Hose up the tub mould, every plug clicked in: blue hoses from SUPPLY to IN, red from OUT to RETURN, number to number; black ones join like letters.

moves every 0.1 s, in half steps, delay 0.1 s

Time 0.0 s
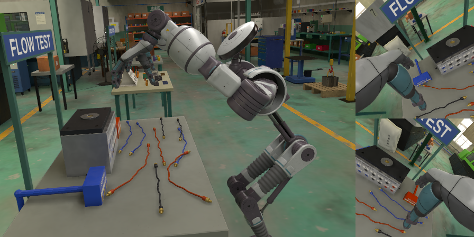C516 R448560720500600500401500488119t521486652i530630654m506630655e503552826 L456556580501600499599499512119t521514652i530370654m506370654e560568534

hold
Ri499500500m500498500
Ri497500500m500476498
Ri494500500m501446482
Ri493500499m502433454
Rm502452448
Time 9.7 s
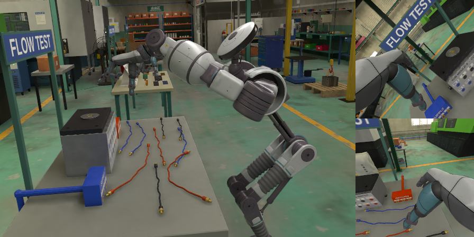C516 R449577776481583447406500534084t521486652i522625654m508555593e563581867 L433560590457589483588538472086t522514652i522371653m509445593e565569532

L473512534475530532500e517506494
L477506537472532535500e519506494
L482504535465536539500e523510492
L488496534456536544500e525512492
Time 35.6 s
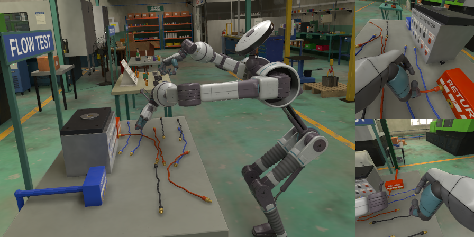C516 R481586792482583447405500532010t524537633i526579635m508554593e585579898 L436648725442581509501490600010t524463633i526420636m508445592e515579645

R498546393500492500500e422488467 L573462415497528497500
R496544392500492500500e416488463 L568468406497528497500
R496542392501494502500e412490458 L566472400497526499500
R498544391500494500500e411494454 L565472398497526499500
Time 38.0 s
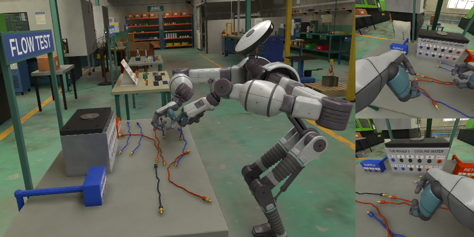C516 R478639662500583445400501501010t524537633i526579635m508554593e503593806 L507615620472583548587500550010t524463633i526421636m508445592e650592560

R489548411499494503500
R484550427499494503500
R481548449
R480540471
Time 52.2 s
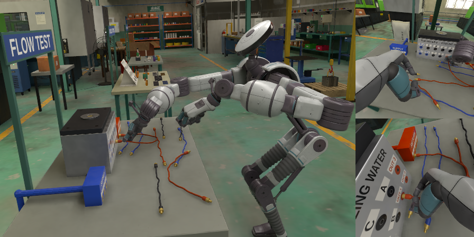C516 R422654676439570463495543590000t525546634i528565636m509556579e502599773 L507615620473583548587500549010t524463633i526421636m508445592e650592560

Rt501514493i502488493
Ri503488493
Rt500510495i501491495m500500499
Rt499511494i499490494
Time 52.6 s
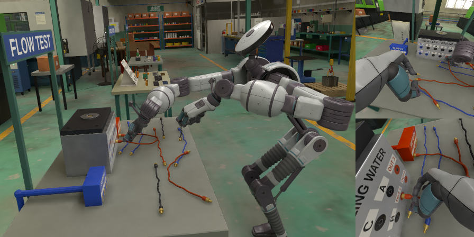C516 R423654676439570463495543590000t525546634i528565636m509556578e502599773 L508615620473583548587500549010t524463633i526421636m508445592e650592560

Rt501509495i502492495
Rt500509496i501492496
Rt501510495i502492495m500500501
Rt500509496i501492496
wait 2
Rt501510495i502492495 L491510497t500501500i499499500
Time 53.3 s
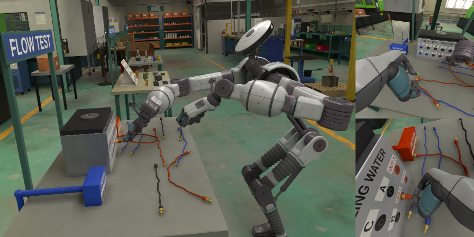C516 R423654676439570463495543590000t525546634i528565636m509556579e502599773 L508615620473583548587500549010t524463633i526421636m508445592e650592560

Rt500506496i501496496m500499503 L480522492502504499500
R497502499t500498498i500506498m500498508 L464540487502508499500i500499500
R498500501t499492499i498513499m500500510 L449554481500512500500
R505494503t499491500i498513500m500501509 L435570475500516500500
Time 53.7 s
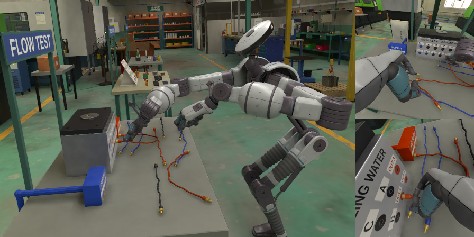C516 R422654676439570463495543590000t525544633i528569634m509554584e502599772 L503621618475583550589499546011t524464633i526420636m508445592e646591559

R511488509t499492501m500500507 L427582471500516500500
R523476518500496500500t500497500 L422588469501516502500
R535470530502492499500 L423588471501516502500
R551460544504486501500 L426582474501514502500
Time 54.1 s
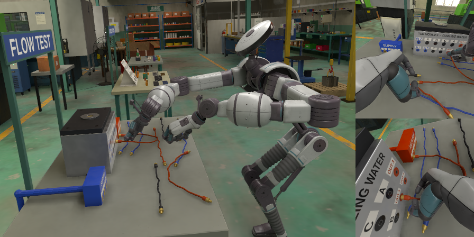C516 R426651678439570462494543590010t524536633i526580635m509554593e501597779 L489637612481583552594499535011t524464633i526420636m508445592e632587558

R559458558508482499500 L434578480501512502500
R564456572510476499500i500499500 L447566486
R564460578509472497500 L461552492498504501500e450492502
R563464587510468499500 L478534497e466490501
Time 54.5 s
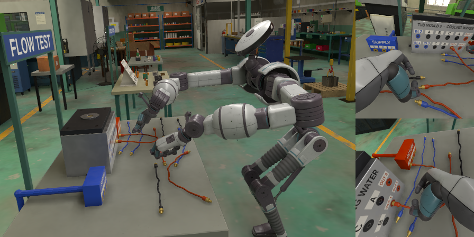C516 R438643690444572458481538590010t524537633i526580635m509554593e502591798 L476652609485583554596499527011t524464633i526420636m508445592e619587559

R556466593512468498500 L487518500
R552474599513468500500
R544472599511468501500
R544478601511468501500
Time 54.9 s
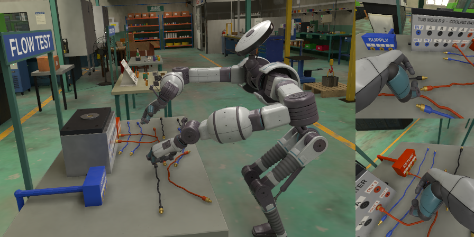C516 R449636708453575453461531587010t524537633i526579635m509554593e508586823 L474656609486583554596499527011t524464633i526420636m508445592e616586559

R543476604511468501500
R543476604511468503500
R543478604509470503500e573478623
R542478602509470503500
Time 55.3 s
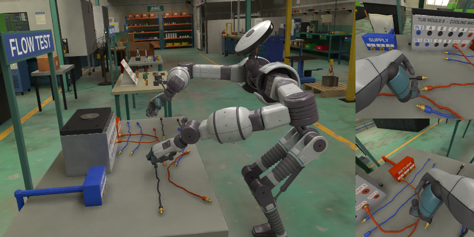C516 R458632728462578449443523578010t524537633i526579635m509554593e520582848 L474656609485583554596500527011t524464633i526420636m508445592e617586559

R542476602509468503500
R542478602509468503500
R542476602508470506500
R542476602506470506500e619498606
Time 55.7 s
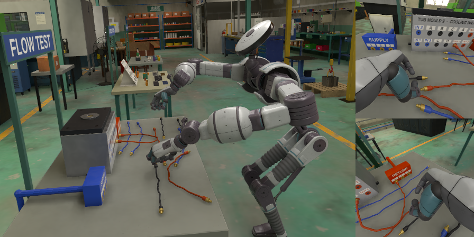C516 R467627749471580448427516566010t524537633i526579635m509554593e540581872 L474656609485583554596500527011t524464633i526420636m508445592e616585559

R542478602506468506500e630500600
R542478602506468506500e638506593
R542474602506468506500e644506583
R544478601506470506500e647512573
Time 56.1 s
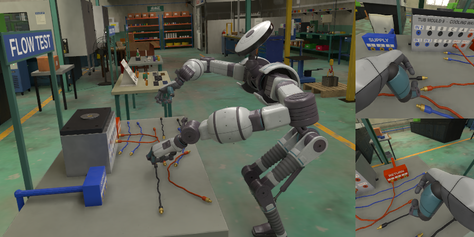C516 R476623769478581446413509549010t524537633i526579635m509554593e567581891 L474655609485583554596500527011t524464633i526420636m508445592e617586559

R542478600505470509500e649516562
R539480590505472509500
R532482578504476507500
R523488556501482504500
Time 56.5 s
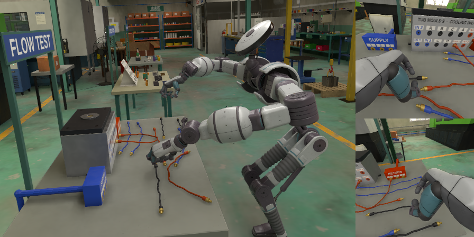C516 R483619786483583446406502533010t524537633i526579635m509554593e588584899 L474656609485583554596500527011t524464633i526420636m508445592e616585559

R515492537501488502500
hold
R502498506
hold
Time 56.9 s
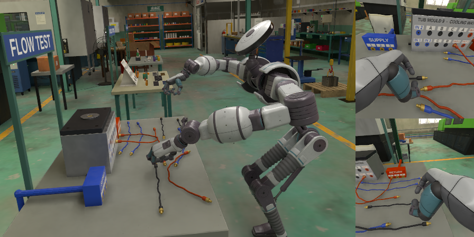C516 R487617795486583446403500524010t524537633i526579635m509554593e601585902 L474656609485583554596500527011t524464633i526420636m508445592e616585559

R500502500500500500500
hold
R500500500
L496504499
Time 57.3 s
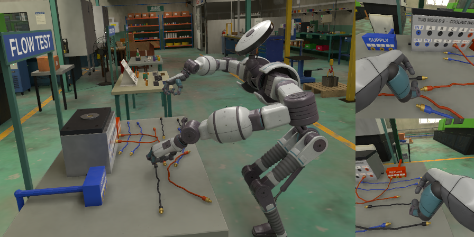C516 R487617795486583446403500524010t524537633i526579635m509554593e601585902 L474656609486583554596500527011t524464633i526420636m508445592e616585559

L492514501500502500500
L485526501501504502500
L479538501501506502500
L477542499
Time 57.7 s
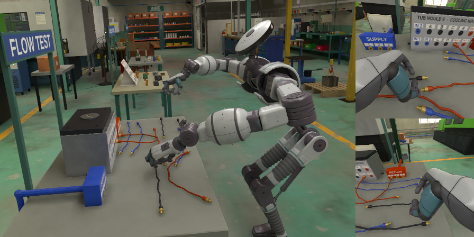C516 R487617795486583446403500524010t524537633i526579635m509554593e601585902 L472660609486583554597500524011t524464633i526420636m508445592e613586559

L477538499500504500500
L483530499
L488518502
L494510500
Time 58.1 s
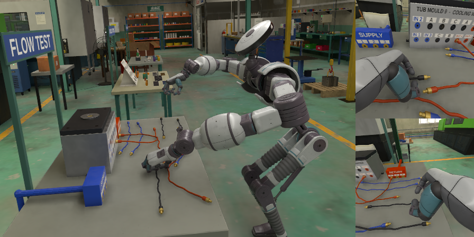C516 R487617795486583446403500524010t524537633i526579635m509554593e601585902 L468666609488583554597500523012t524464633i526420636m508445592e607587560

hold
hold
hold
L500504500t500496500i500503500
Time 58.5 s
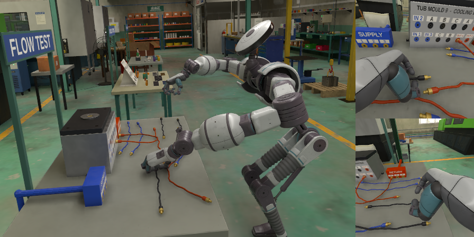C516 R487617795486583446403500524010t524537633i526579635m509554593e601585902 L468667609488583554597500523012t525465633i526420636m508445592e606587560

Lt499494500i500505500
Li500505500
Lt499496500i500506500
Lt499497499i501506499
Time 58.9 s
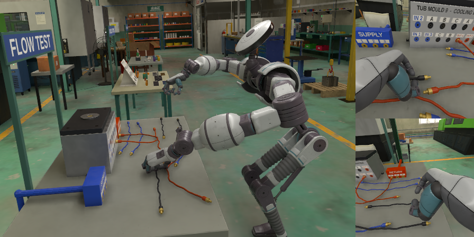C516 R487617795486583446403500524010t524537633i526579635m509554593e601585902 L468666609488583554597500523006t525462634i526425636m508445592e606587560

Lt499502499i501506499
L500506500t499502499i501505500
Li500505500
Li500505500
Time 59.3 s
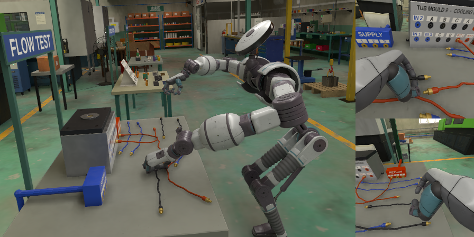C516 R487617795486583446403500524010t524537633i526579635m509554593e601585902 L467667609488583554597500523004t525463633i527432636m508445592e606587560

Li500505499
Li501505499
Lt499499500i500501500
Lt500494499i501503499m500500499
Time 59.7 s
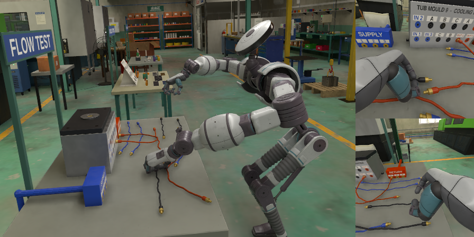C516 R487617795486583446403500524010t524537633i526579635m509554593e601585902 L468667609488583554597500523002t525463633i528437635m508445592e606587560

Lt500488496i502508495m501500496
Lt501482493i503514491
Lt500482493i502514491m500500496
Li502514491m500500496
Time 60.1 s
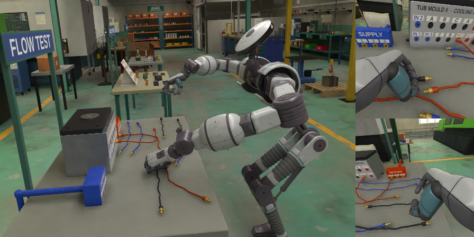C516 R487617795486583446403500524010t524537633i526579635m509554593e601585902 L468667609488583554597500523000t526459633i529438634m509445588e607587560

Lt501483493m500500496
Lt501482492i503515490m500500496
Lm500500496
Lm500500496
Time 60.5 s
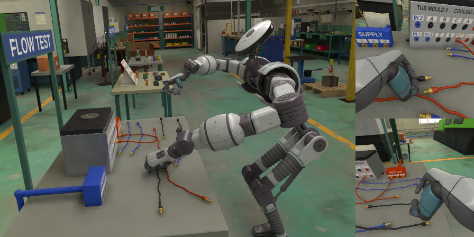C516 R487617795486583446403500524010t524537633i526579635m509554593e601585902 L468667609488583554597500523000t525458633i528438635m509445583e606587560

Lm500500496
Lm500499497
L500498500
L500490500
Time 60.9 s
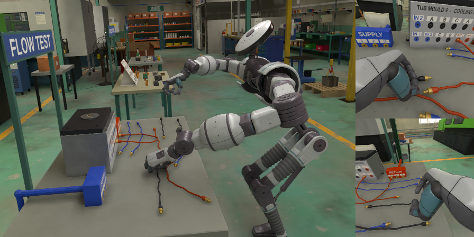C516 R487617795486583446403500524010t524537633i526579635m509554593e601585902 L468666609488583554597500523000t525458633i528438635m509444579e607587560

L500476500
L500460500
L500450500
L500448500
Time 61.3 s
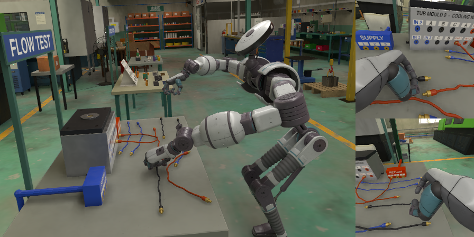C516 R487617795486583446403500524010t524537633i526579635m509554593e601585902 L468660609487583554597500523000t525458634i528438635m509444579e609586560

L500458500
L498468501
L501484502
hold
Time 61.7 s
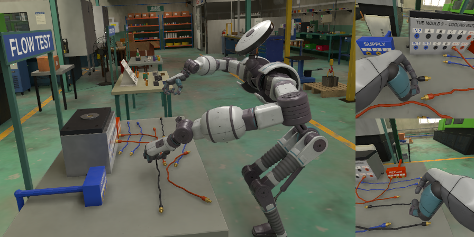C516 R487617795486583446403500524010t524537633i526579635m509554593e601585902 L467653609487583554597500523000t525458634i528438635m509444579e610585560

hold
hold
hold
L497498503502496499500
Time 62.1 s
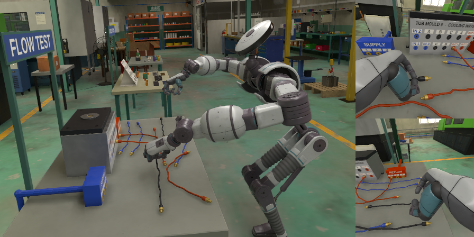C516 R487617795486583446403500524010t524537633i526579635m509554593e601585902 L468653609487583554597500523000t525458634i528438635m509444579e610585560

L496494506501490497500
L492488513501482497500
L489482518503474495500e494486500
L487476525503468495500e488484502
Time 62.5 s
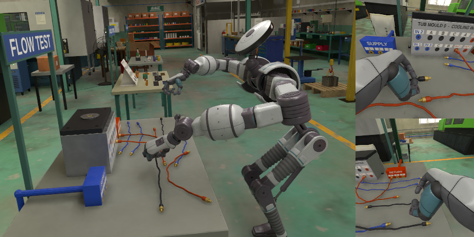C516 R487617795486583446403500524010t524537633i526579635m509554593e601585902 L466651611483582554594498533000t525458634i528438635m509444579e610584560

L484472527504462492500
L482474529504460492500
L482472529504458494500
L482472529505460496500
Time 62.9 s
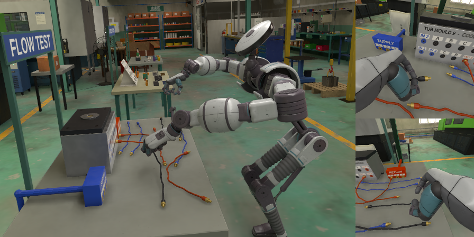C516 R487617795486583446403500524010t524537633i526579635m509554593e601585902 L462646617473582551582492557000t525458634i528438635m509444579e605581561

L482472529505460496500
L483476531504460494500
L482480534506460494500e445478518
L480486534507460496500
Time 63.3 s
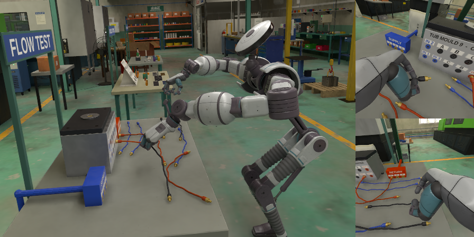C516 R487617795486583446403500524010t524537633i526579635m509554593e601585902 L459641622463581546566488574000t525458634i528438635m509444579e600580562

L478492535507460496500
L477498539507460496500
L477504539507460496500
L477508539506460498500
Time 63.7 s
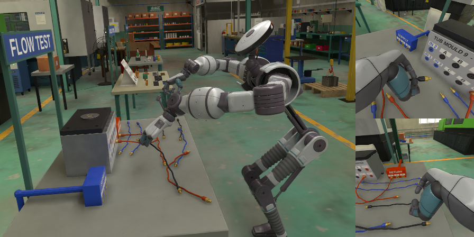C516 R487617795486583446403500524010t524537633i526579635m509554593e601585902 L454639630452579538539481590000t525458634i528438635m509444579e584576568

L477512539506458498500
L477512539506458498500e417488542
L477514539508460499500e422488545
L477514537506460500500
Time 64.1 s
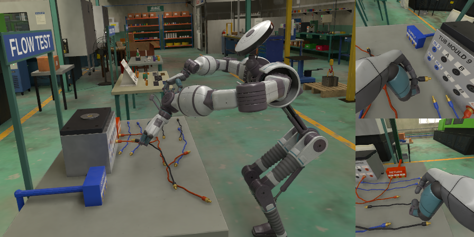C516 R487617795486583446403500524010t524537633i526579635m509554593e601585902 L449642637443578527513476596000t525458634i528438635m509444579e568574576

L477518537506460500500
L471520533506464500500
L467526528506470500500
L460536518504478501500
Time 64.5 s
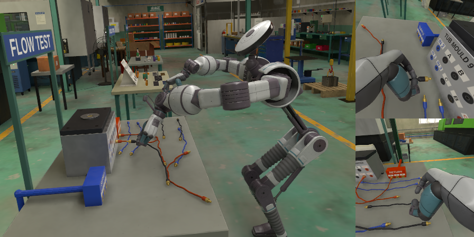C516 R487617795486583446403500524010t524537633i526579635m509554593e601585902 L443646643437576516489472595000t525458634i528438635m509444579e554576585

L453540511502484499500
L454540502500492500500
L460532499
L473522496
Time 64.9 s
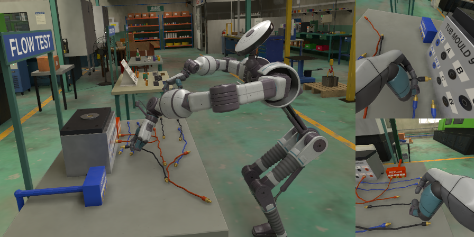C516 R487617795486583446403500524010t524537633i526579635m509554593e601585902 L434654644437576512482471594000t525458634i528438635m509444579e546580592

L485510499
L494502500
hold
L500500500
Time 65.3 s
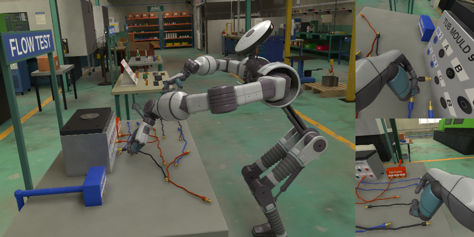C516 R487617795486583446403500524010t524537633i526579635m509554593e601585902 L432655644436576512482471594000t525458634i528438635m509444579e545580593

hold
hold
L494498502501498497500
L487498506503496495500e486490515
L478498509502496493500
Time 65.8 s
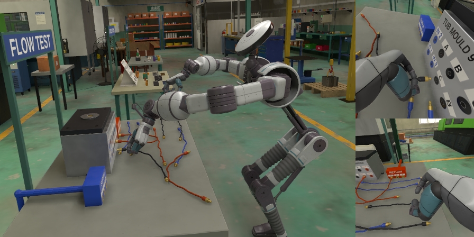C516 R487617795486583446403500524010t524537633i526579635m509554593e601585902 L431655645437577512481470593000t525458634i528438635m509444579e544580594

L476498510501496491500
L478500505
L484498501
L489498497500498500500
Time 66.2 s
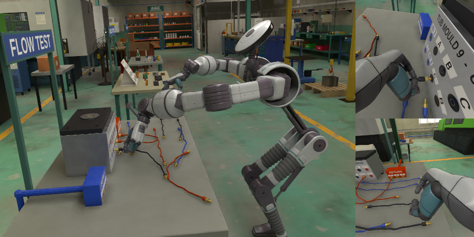C516 R487617795486583446403500524010t524537633i526579635m509554593e601585902 L427655646440580511478470593000t525458634i528438635m509444579e540579599

hold
L496500499
hold
hold
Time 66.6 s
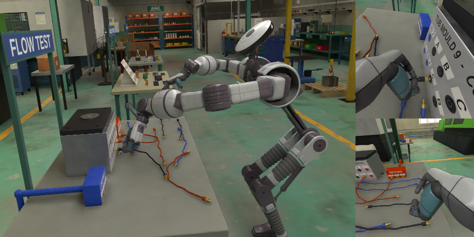C516 R487617795486583446403500524010t524537633i526579635m509554593e601585902 L426655646440579511477470593000t525458634i528437635m509444579e540579599

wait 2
L496502499
L493502498
L489502497
L482502497
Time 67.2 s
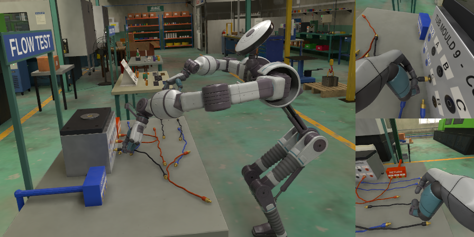C516 R487617795486583446403500524010t524537633i526579635m509554593e601585902 L425655645440579511477470593000t525458634i528437635m509444579e539580599

L480502498
L478502499
L478500499
L481504500
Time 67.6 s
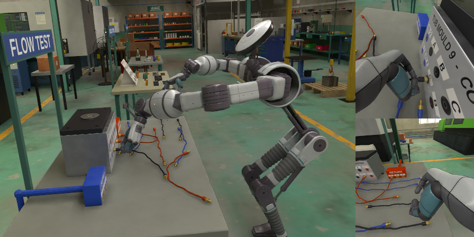C516 R488617795486583446403500524010t524537633i526579635m509554593e601585902 L423655645440579511477470593000t525457633i528437635m509444579e538580601

hold
hold
hold
Lt501483492
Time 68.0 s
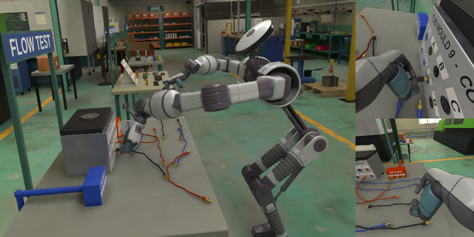C516 R488617795486583446403500524010t524537633i526579635m509554593e601585902 L423655645440579511478470593000t525457633i528437635m509444579e538580601

hold
hold
L489500499
L496500499
L502500499
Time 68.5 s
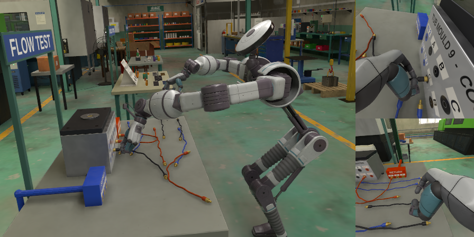C516 R487617795486583446403500524010t524537633i526579635m509554593e601585902 L423655645440579511478470593000t525457633i528437635m509444579e539580600

L506500500
L504500501
Lt501484492i503514490
Lt501487494i503512492m500500499
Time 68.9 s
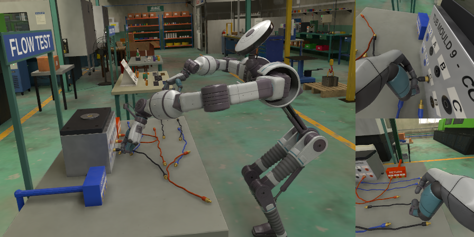C516 R487617795486583446403500524010t524537633i526579635m509554593e601585902 L424655646440579511477470593000t525457634i528437635m509444579e539580600

Lt500490495i502509494
Li502510494
Lt500488495i502511493
Lt500486494i502513492
R500500500 Lt501485492i502514490
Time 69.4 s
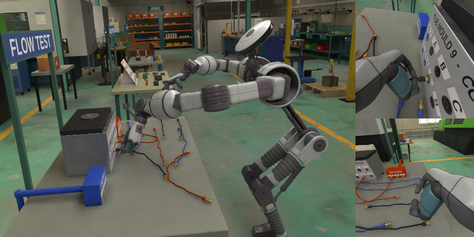C516 R487617795486583446403500524010t524537633i526579635m509554593e601585902 L424655645440579511477470593000t526457634i530437636m509444578e539580600

Lt500488494i501511492
hold
Lt501486493i503513491
R500500494 Lt501488494i503511493m500500501
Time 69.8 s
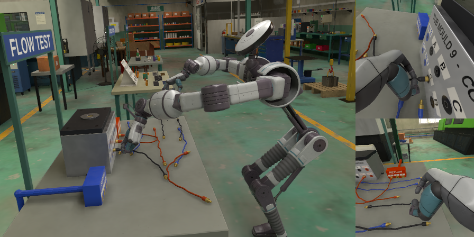C516 R487617795486583446403500524010t524537633i526579635m509554593e601585902 L424655645440579511477470593000t525457634i528437636m509444578e539580600

R501502483500498500500 Lt500494496i501501496m500501506
R500506462 L500500500t500502499i499489499m500502510
R501510439500496500500 Lt499506499i498486500m500503510
R501514415500494500500 L504498499t500507500i498485500m500500509
